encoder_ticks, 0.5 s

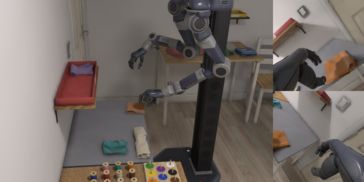R joints 45 -21 -4 114 44 -75 -72, 345 -243 203, 19 8 -98, 89 41 20, 39, tips 15 20 124, 24 74 125, 6 74 125, -10 41 66, -22 39 59. L joints 3 -30 -30 74 42 32 -46, 313 40 69, 52 -5 -85, -85 9 -52, 41, tips 15 -19 124, 24 -74 126, 6 -74 126, -10 -40 66, -21 -39 60. Torso joints 761. Base. Camera 515 1616 942, -8 -89 -44, -100 9 0
2566,1806,2006,3344,2554,1199,1224,39,15,20,124,24,74,125,6,74,125,-10,41,66,-22,39,59,2081,1706,1710,2887,2531,2417,1528,41,15,-19,124,24,-74,126,6,-74,126,-10,-40,66,-21,-39,60,761,0,0,2048

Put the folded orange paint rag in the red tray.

2566,1806,2006,3344,2554,1199,1224,39,15,20,124,24,74,125,6,74,125,-10,41,66,-21,39,59,2126,1778,1591,2729,2536,2543,1580,41,15,-19,124,24,-74,126,6,-74,126,-10,-40,66,-21,-39,60,761,0,0,2048
